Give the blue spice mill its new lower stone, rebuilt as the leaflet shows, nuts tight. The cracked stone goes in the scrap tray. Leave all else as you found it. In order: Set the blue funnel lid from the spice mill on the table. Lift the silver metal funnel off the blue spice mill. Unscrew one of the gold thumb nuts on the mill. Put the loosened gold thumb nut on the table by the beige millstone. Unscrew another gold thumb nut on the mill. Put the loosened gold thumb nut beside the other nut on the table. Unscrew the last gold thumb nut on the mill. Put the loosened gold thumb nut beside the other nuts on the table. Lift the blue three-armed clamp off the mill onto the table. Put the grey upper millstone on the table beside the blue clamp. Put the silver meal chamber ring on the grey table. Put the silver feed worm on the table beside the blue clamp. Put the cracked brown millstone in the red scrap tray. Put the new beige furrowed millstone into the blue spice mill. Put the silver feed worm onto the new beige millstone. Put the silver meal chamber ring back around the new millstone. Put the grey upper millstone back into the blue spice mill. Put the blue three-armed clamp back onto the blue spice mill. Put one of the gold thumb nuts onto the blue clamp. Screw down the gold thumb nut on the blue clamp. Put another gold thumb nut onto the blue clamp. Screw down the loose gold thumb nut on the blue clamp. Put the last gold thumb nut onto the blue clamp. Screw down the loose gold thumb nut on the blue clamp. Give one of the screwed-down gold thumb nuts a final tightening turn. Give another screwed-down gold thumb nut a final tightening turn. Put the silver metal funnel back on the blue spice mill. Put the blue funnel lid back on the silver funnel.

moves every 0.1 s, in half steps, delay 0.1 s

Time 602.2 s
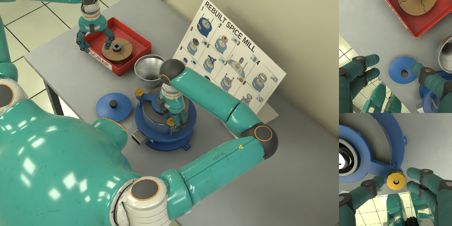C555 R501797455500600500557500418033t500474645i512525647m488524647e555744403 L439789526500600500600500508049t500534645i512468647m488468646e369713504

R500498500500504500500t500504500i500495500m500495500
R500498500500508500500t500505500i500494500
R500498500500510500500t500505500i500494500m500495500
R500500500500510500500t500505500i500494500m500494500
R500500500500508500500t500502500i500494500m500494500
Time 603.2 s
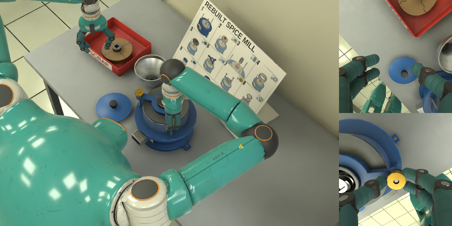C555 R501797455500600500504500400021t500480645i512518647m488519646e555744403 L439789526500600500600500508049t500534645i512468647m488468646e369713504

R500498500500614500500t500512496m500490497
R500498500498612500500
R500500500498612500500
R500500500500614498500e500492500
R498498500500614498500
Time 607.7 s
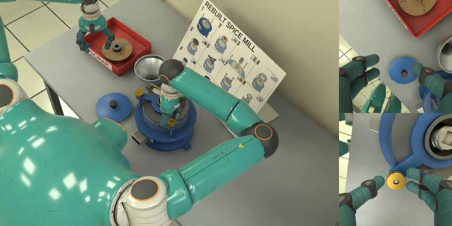C555 R501797455500600500547500588032t500475645i512524646m488524646e555743403 L439789526500600500600500508049t500534645i512468647m488468646e369713504

R502500500500388500500
R500502500500388500500
R500500500500388500500
R500500500500390500500
R500500500500388500500
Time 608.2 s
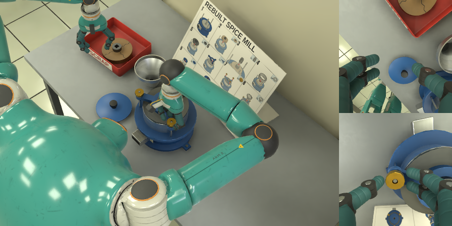C555 R501797455500600500445500584032t500475645i512524646m488524646e555743403 L439790526500600500600500508049t500534645i512468647m488468646e369713504

R502500500500388500500e500496500
R502500502500388500500
R500500502500388500500
R498500502500388502500
R500500500500388502500
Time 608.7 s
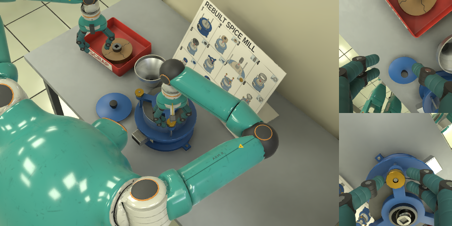C555 R501797455500600500402500482032t500475645i512524646m488524646e555743403 L439789526500600500600500508049t500534645i512468647m488468646e369713504

R500500500500388500500
R500500500502390500500e500494502
R500500502500388500500
R500500500500388500500
R498498500500390500500
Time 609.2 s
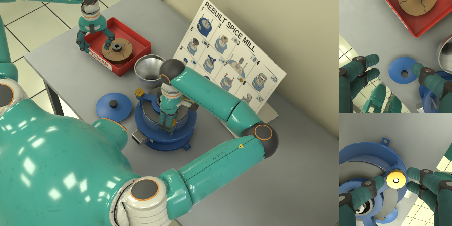C555 R501797455500600500469500405032t500475645i512524646m488524646e555743404 L439790526500600500600500508049t500534645i512468647m488468646e369713504

R498500500500388500500
R500500500502394500500
R500500500502434500500
R500500500500478500500
hold
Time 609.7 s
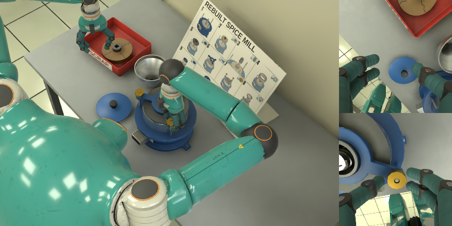C555 R501797455500600500556500417032t500475645i512524646m488524646e555744404 L439789526500600500600500508049t500534645i512468647m488468646e369713504

hold
R500500500500504500500t500505500i500496500m500496500
R500500500500508500500
R500500500500508500500t500505500i500496500m500496500
R500500500500508500500t500505500i500496500m500496500
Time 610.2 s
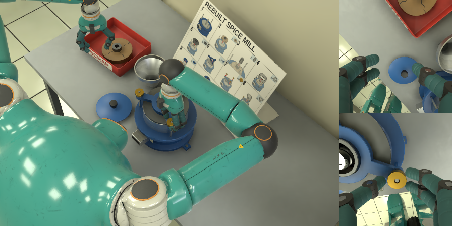C555 R501797455500600500555500416027t500478645i512522646m488522646e555744404 L439789526500600500600500508049t500534645i512468647m488468646e369713504

R500500500500510500500t500501500i500501500m500499500
R500500500500518500500t500504498i500497499m500497499
R500502500500552500500t500509497i500493498m500493498
R502502500500592500500t500513495i500489497m500491497e500494498
R502500498500608500500
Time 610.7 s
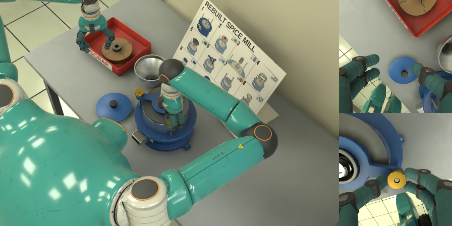C555 R501797455500600500534500406023t500480645i512520646m488520646e555745404 L439789526500600500600500508049t500534645i512468647m488468646e369713504

R502500498500612500500t500512495m500491497
R500500498500614500500
R500500498498612500500
R500500498498612500500
R498500498500612500500e500494498
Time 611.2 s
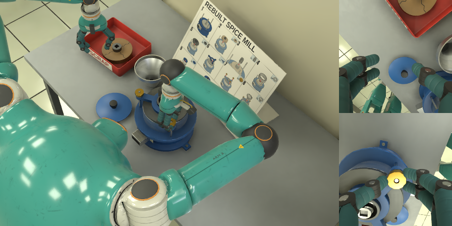C555 R501797455500600500434500425021t500481645i512519646m488518646e555744403 L439790526500600500600500508049t500534645i512468647m488468646e369713504

R498500498500612500500
R498500498500612500500
R498500500500612500500
R498500500500612500500
R496500499500614500500
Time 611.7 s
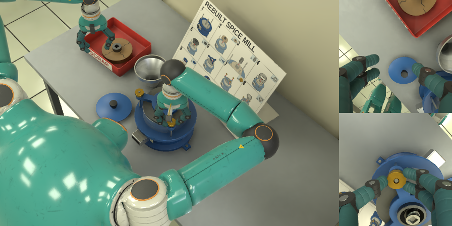C555 R502797455500600500401500511021t500481645i512519646m488518646e556744403 L439789526500600500600500508049t500534645i512468647m488468646e369713504

R496500499500614500500e500494502
R496500499500612500500
R496500501500612500500
R496500501500614500500
R498500502500612500500
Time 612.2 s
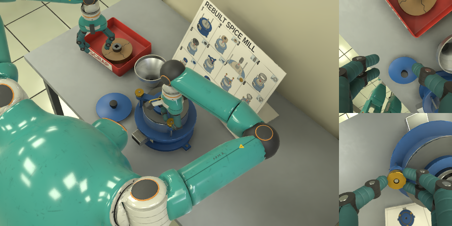C555 R502797455500600500462500592021t500480645i512519646m488518646e556743403 L439789526500600500600500508049t500534645i512468647m488468646e369713504

R498500502500610500500
R498500502500612500500e498494502
R497500504500614500500
R497500504500612500500
R497500504500612500500
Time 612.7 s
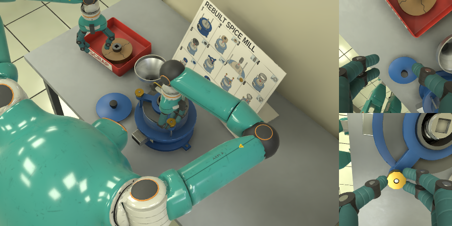C555 R501797455500600500571500570021t500481645i512519646m488518646e556743403 L439789526500600500600500508049t500534645i512468647m488468646e369713504

R499500504500612500500
R500500502500614500500
R500500502500604498500e500492502
R500500502500566500500
R500500502500524500500
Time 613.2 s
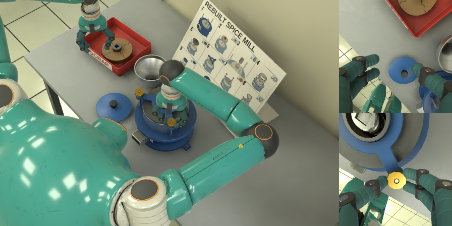C555 R501797455500600500596500474021t500481645i512519646m488518646e555742403 L439789526500600500600500508049t500534645i512468647m488468646e369713504

hold
hold
R502500502500494500500t500509497i500493498m500494498
R502500502500490500500t500503499i500498499m500498499
R502500502500484500500t500499500i500501500m500501500
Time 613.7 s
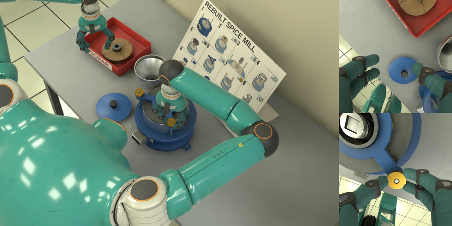C555 R501797455500600500594500465021t500481645i512519646m488518646e555742403 L439789526500600500600500508049t500534645i512468647m488468646e369713504

R502500502500470500500t500498500i500502500m500502500
R502500500500436502500t500497500i500503500m500503500
R500500500500404502500i500503500m500503500
R500500500500392500500t500498500
R500500498500390500500
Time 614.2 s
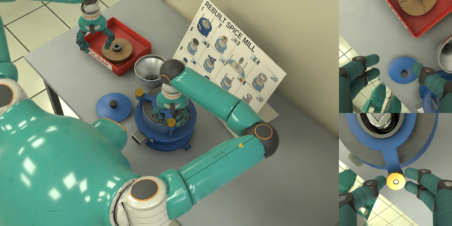C555 R501797455500600500599500513028t500477645i512522646m488521646e556743403 L439789526500600500600500508049t500534645i512468647m488468646e369713504

R500500498500390500500i500501500m500502500
R500500498500390500500t500499500i500501500e500496498
R502500500500388500500t500499500
R502500500502386502500t500499500
R500502500500390502500
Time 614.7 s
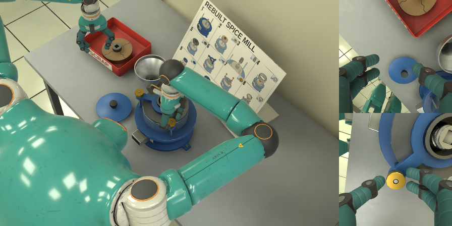C555 R501797455500600500537500593031t500476645i512524646m488524646e555743403 L439789526500600500600500508049t500534645i512468647m488468646e369713503

R502500500500390500500
R502498500500388500500
R500500500500388500500
R500500500500388500500e500496500
R500500500500388502500
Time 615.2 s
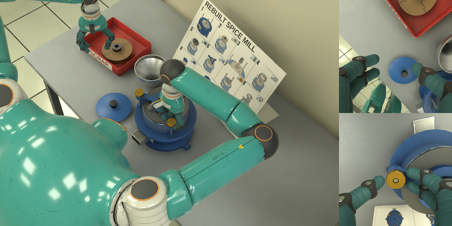C555 R501797455500600500437500577032t500475645i512524646m488524646e555744403 L439789526500600500600500508049t500534645i512468647m488468646e369713504

R500500502502388502500
R500502502502388500500
R500500500500388500500
R500500500500388500500
R500500502500390500500e500494502
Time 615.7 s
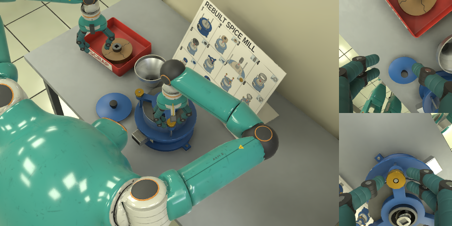C555 R501797455500600500402500481032t500475645i512524646m488524646e555744403 L439789526500600500600500508049t500534645i512468647m488468646e369713503

R500500502500388500500
R500500500500388500500
R500500500502388500500
R500500500502390502500
R498500500500390500500
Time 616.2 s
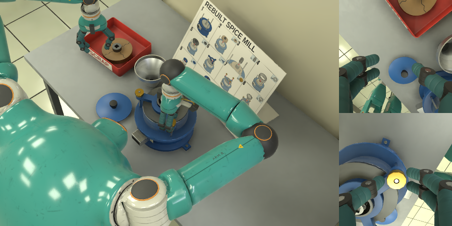C555 R501797455500600500459500409032t500475645i512524646m488524646e555744403 L439789526500600500600500508049t500534645i512468647m488468646e369713504

R498500500500390500500
R498500500500394500500
R500500500500436500500
hold
R500500500500496500500
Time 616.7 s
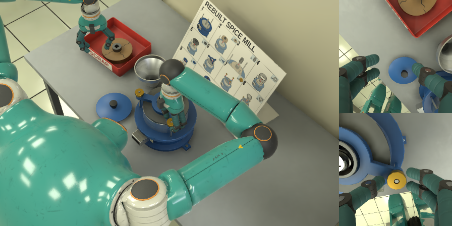C555 R501797455500600500556500417032t500475645i512524646m488524646e555745404 L439789526500600500600500508049t500534645i512468647m488468646e369713504

R500500500
hold
R500500500500502500500t500503500i500496500m500497500
R500500500500506500500t500504500i500495500m500496500
R500500500500508500500t500504500
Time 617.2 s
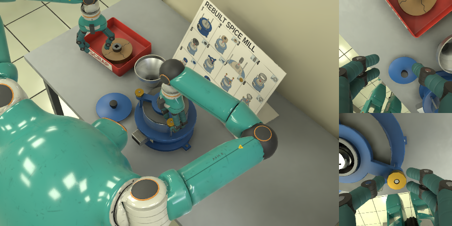C555 R501797455500600500557500418031t500475645i512524646m488524646e555745404 L439789526500600500600500508049t500534645i512468647m488468646e369713504

R500500500500508500500t500504500i500495500m500496500
R500500500500508500500t500504500i500495500m500496500e502492498
R500500500500510500500t500499500i500501500
R500500500500516500500t500504499i500497499m500498500
R500500500500552500500t500509497i500493497m500495498
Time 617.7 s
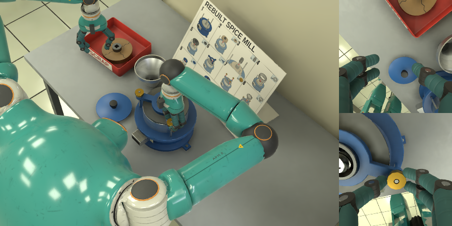C555 R501797455500600500551500414023t500479646i512519647m488520646e555744404 L439789526500600500600500508049t500534645i512468647m488468646e369713504

R500500500500592500500t500513495i500490496m500492497
R500500500500610500500m500491497
R500500500500614500500t500513495i500490497m500491497
R500500500500612500500t500512496
R500500500500612500500e500494500
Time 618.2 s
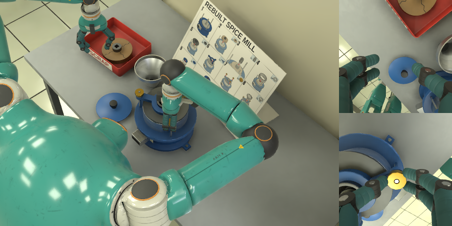C555 R501797455500600500472500404021t500481645i512518646m488519646e555744403 L439789526500600500600500508049t500534645i512468647m488468646e369713504

R498500500498612500500
R498500500498612500500
R498500500500612500500
R498500500500612500500
R498500500500614500500
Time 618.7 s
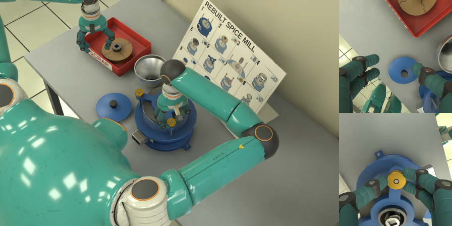C555 R502797455500600500402500478021t500480645i512518646m488518646e556744403 L439789526500600500600500508049t500534645i512468647m488468646e369713504

R498500500500612500500
R498500500498612500500e500492502
R498500502498612500500
R498500502500612498500
R498500502500612498500
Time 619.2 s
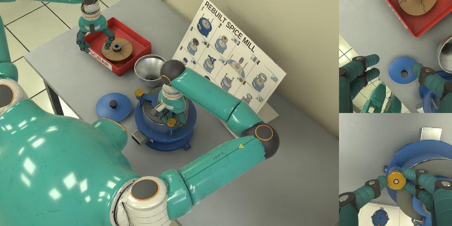C555 R501797455500600499435500576021t500480645i512518646m488518646e556743403 L439789526500600500600500508049t500534645i512468647m488468646e369713504

R498500502500614500500
R498500502500612500500
R500500502500612500500
R500500502500614500500e500494498
R500500502500614500500
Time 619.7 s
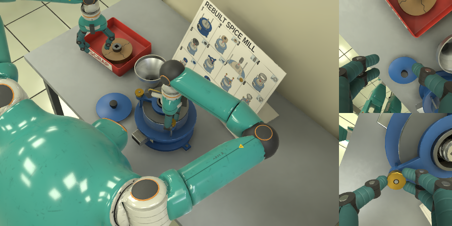C555 R501798455500600500535500594021t500480645i512518646m488518646e556744403 L439789526500600500600500508049t500534645i512468647m488468646e369713504

R500500502500614498500
R500500502500612498500
R500500502500612500500
R500500502500612500500
R500500502500604500500
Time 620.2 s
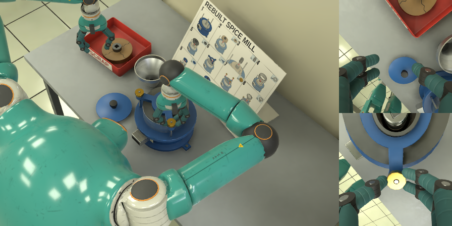C555 R501798455500600500599500513021t500480645i512518646m488518646e555743403 L439789526500600500600500508049t500534645i512468647m488468646e369713504

R500500500500564500500
hold
hold
hold
hold
R500500500500496500500t500510496i500493498m500494498
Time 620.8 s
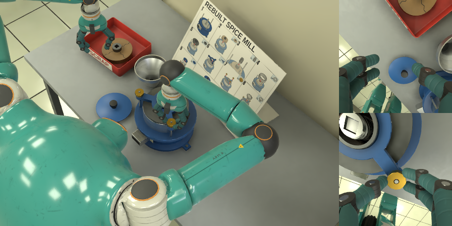C555 R501798455500600500593500464021t500480645i512518646m488519646e556743403 L439789526500600500600500508049t500534645i512468647m488468646e369713504

R500498500500492500500t500503499i500498499m500498499
R500498500500484500500t500499500i500501500m500501500
R500500500500470500500t500498500i500502500m500502500e500492502
R500500500500436500500t500497500i500503500m500503500
R500500500500404500500t500497500i500503500m500504500
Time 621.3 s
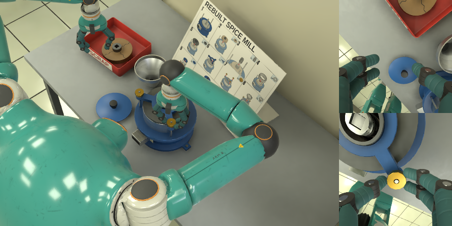C555 R501797455500600500597500477024t500479645i512520647m488520646e556743403 L439789526500600500600500508049t500534645i512468647m488468646e369713504

R500500498500392500500t500497500
R500500498500388500500i500502500m500501500
R500500498500388500500i500502500m500501500
R500500500500390502500
R500500500500390502500
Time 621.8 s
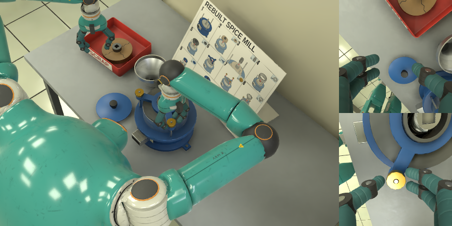C555 R501797455500600500572500569031t500475645i512523647m488523646e556743403 L439789526500600500600500508049t500534645i512468647m488468646e369713504

R502500500500388500500e500494498
R502500500500386500500
R502500500500388500500
R500502500500388500500
R500500500502388500500
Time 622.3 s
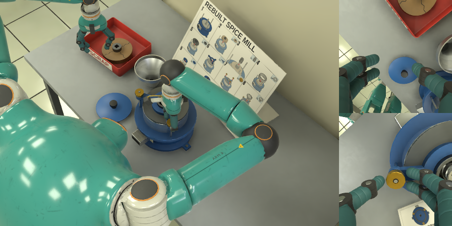C555 R501797455500600499474500597032t500475645i512524647m488524646e556743403 L439789526500600500600500508049t500534645i512468647m488468646e369713504

R500500500500390502500
R502500500500390500500
R500500502500388500500
R500500502500388500500e500494500
R500500500500390502500
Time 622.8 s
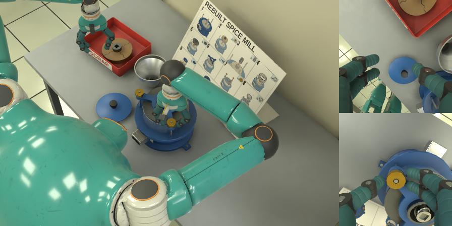C555 R501797455500600500403500524032t500475645i512524647m488524646e555744403 L439789526500600500600500508049t500534645i512468647m488468646e369713504

R500500500500388500500
R500500500500388500500
R500500502500388500500
R500500502500390502500
R500500500500390502500
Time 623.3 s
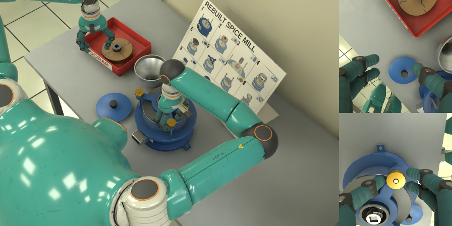C555 R501797455500600500432500426032t500475645i512524647m488524646e555744403 L439789526500600500600500508049t500534645i512468647m488468646e369713504

R498500500502388500500e500496500
R498500500502388500500
R500500500500388500500
R500500500500398500500
R500500500500434500500
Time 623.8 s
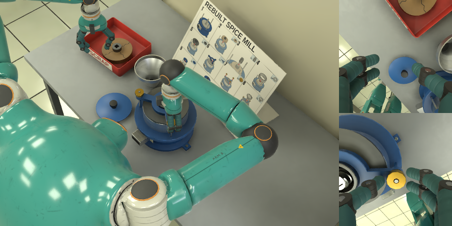C555 R501797455500600500521500402032t500475645i512524647m488524646e555744404 L439789526500600500600500508049t500534645i512468647m488468646e369713504

hold
hold
hold
hold
R498500500500504502500t500504500i500496500m500497500
R498500500500508502500t500505500i500495500m500496500
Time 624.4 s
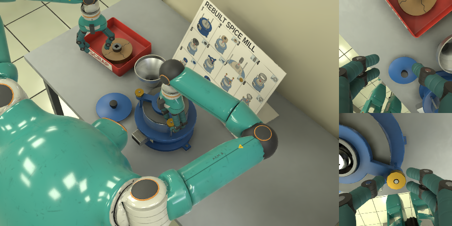C555 R501797455500600500557500418032t500475645i512524647m488524646e555744404 L439789526500600500600500508049t500534645i512468647m488468646e369713504

R500500500500508500500t500505500i500495500
R502500500500508500500t500505500i500495500m500496500
R500500500500510500500t500499500i500500499m500496501
R500500500500516500500t500499500
R500500500500552500500t500504499i500496499m500499500
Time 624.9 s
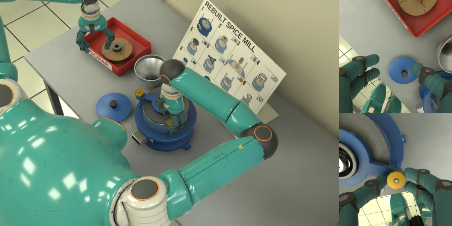C555 R501797455500600500550500413024t500479646i512520647m488520647e555745403 L439789526500600500600500508049t500534645i512468647m488468646e369713504

R502500502500590498500t500510497i500492499m500497498
R502500502500606498500t500514495i500489497m500493496e500494500
R500500500500610500500t500513495m500491496
R500500498500610500500i500489496m500490496
R500500498500608500500m500491497
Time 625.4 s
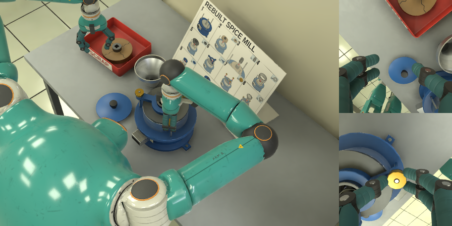C555 R501798455500600500473500404021t500481645i512519646m488519646e555744403 L439789526500600500600500508049t500534645i512468647m488468646e369713503

R500500500498610500500i500490497
R500500500498612500500e500494500
R498500498500610500500
R498500498500610500500
R498500500500610500500
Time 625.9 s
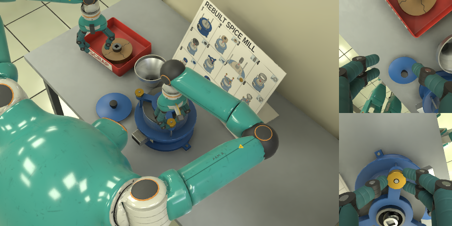C555 R502798455500600500406500465021t500481645i512518646m488518646e555744403 L439789526500600500600500508049t500534645i512468647m488468646e369713503

R498500500500610500500
R498500500500610500500
R498500500500602500500t500513495m500493498e500494500
R498500500500564500500
hold
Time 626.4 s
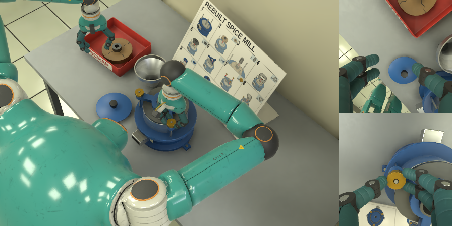C555 R502798455500600500428500570021t500480645i512518646m488518646e556744403 L439789526500600500600500508049t500534645i512468647m488468646e369713504

hold
hold
Rt500521491i500484494m500486495
R498500502500500500500t500532483i500476489m500478491
Rt500533482i500475488m500477490
Ri500475488m500477490
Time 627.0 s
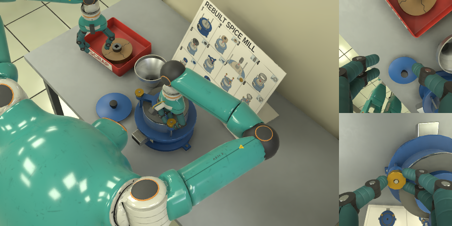C555 R502798455500600500436500577019t500481645i512517646m488517646e556743403 L439789526500600500600500508049t500534645i512468647m488468646e369713504

Rt500533482
hold
R498498502500500500500
R498498502500514500500
R498498502500528500500
R498498502500534500500
R498498502500536500500
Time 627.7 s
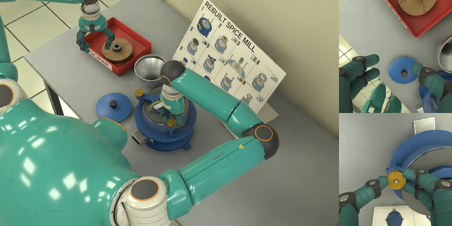C555 R501798455500600500448500585019t500481645i512517646m488517646e556743403 L439789526500600500600500508049t500534645i512468647m488468646e369713504

R498498502500536500500
R498498502500536500500
R498498502500536500500
R498498502500536500500
R498498502500536500500
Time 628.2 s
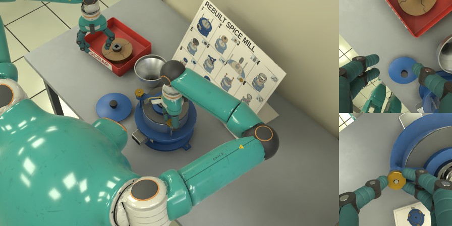C555 R501798455500600500477500597019t500481645i512517646m488517646e556744403 L439789526500600500600500508049t500534645i512468647m488468646e369713503

R498498502500534500500
R498498502500536500500
R498498502500536498500
R498498502500536498500
R498498502500536500500
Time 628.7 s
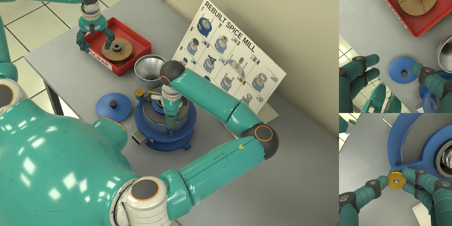C555 R501798455500600500515500599019t500481645i512517646m488517646e556744403 L439789526500600500600500508049t500534645i512468647m488468646e369713503

R498498502500536500500
R500498502500536500500
R500498502500534500500
R500498502500536500500i500474488m500478491
R500498502500536500500e500492500
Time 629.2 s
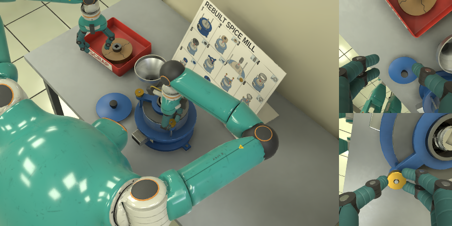C555 R501798455500600500544500590019t500481645i512517646m488517646e555744403 L439789526500600500600500508049t500534645i512468647m488468646e369713503

R500498502500536500500
R500498502500536500500
R500498502500536500500
R500498502500536500500
R500498502500536500500
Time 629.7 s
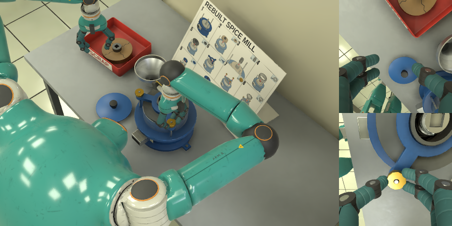C555 R501798455500600500574500567019t500481645i512517646m488517646e555743403 L439789526500600500600500508049t500534645i512468647m488468646e369713503

R500498502500536500500
R500498502500536500500
R500498502500536500500
R500498502500538500500
R500498502500538500500
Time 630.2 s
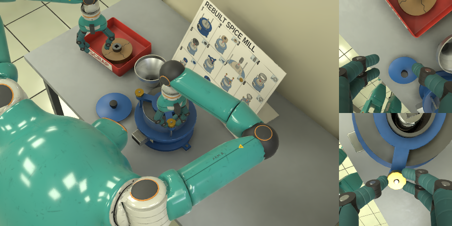C555 R501798455500600500591500541019t500481645i512517646m488518646e555743403 L439789526500600500600500508049t500534645i512468647m488468646e369713503

R500498502500536500500
R500498500500536500500
R500498500500536500500
R500498500500526500500
R500498500500518500500
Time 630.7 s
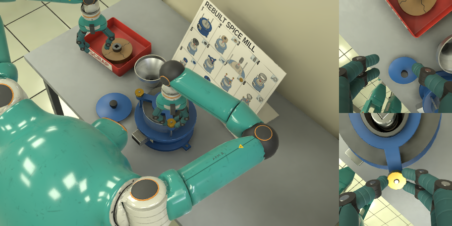C555 R501798455500600500600500505019t500481645i512517646m488518646e555744403 L439789526500600500600500508049t500534645i512468647m488468646e369713503

R500498500500514500500
R500498500500512500500
R500500500500498500500
hold
hold
